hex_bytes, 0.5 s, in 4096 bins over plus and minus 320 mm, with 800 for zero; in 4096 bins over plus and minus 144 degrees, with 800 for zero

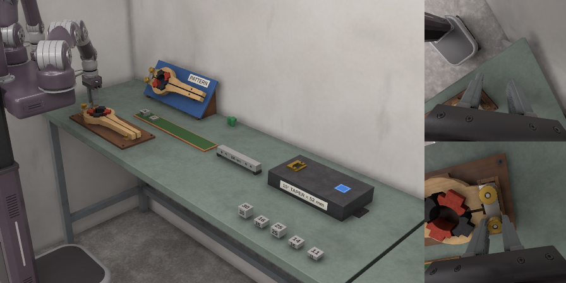R -553 892 2239, 0 100 -1, -65 1 76, 26. L -779 772 2259, 0 100 -1, 4 1 100, 44. Base. Camera 961, 0 44 90, 100 0 0

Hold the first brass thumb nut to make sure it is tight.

7FC8038017FF800AE9FFF800800800800800800891800800800
